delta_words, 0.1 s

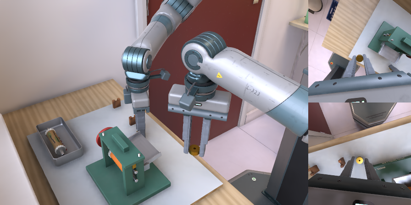R -51 633 738, 0 100 0, 16 0 -99, 39. L 95 511 525, 0 100 0, -96 0 30, 27. Base. Camera 1428, -1 58 82, 100 1 0

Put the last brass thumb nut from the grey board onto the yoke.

R down 5 tipaway 0 close 17 L left 16 up 34 near 1 ccw 12 close 5 B500500500
